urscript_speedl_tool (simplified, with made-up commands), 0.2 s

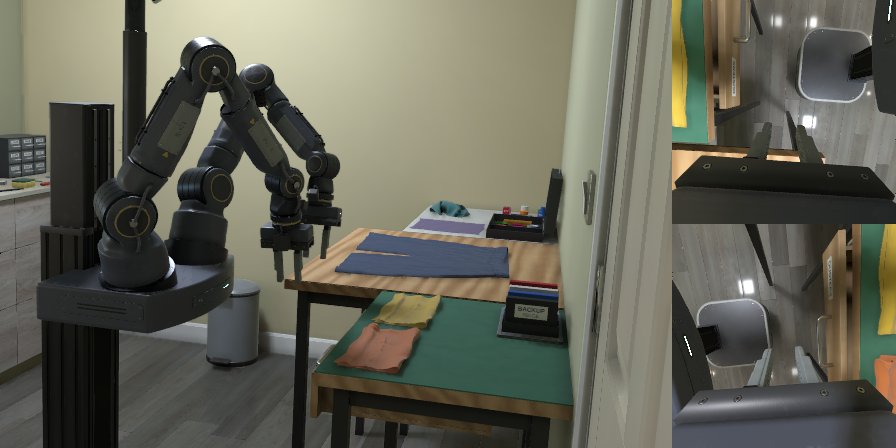R -86 422 1788, 7 99 14, 96 -3 -27, 31. L -35 410 2004, -5 98 -17, -96 0 27, 34. Base. Camera 1305, 1 16 99, 100 -5 0

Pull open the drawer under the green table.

right: speedl(in_tool([-0.024, 0.092, 0.150, -0.43, -0.21, -0.08]), a=5)
right: rq_move(182)
left: speedl(in_tool([0.000, 0.000, 0.000, 0.00, 0.00, 0.00]), a=5)
left: rq_move(175)
set_base([0.000, 0.000, 0.00])
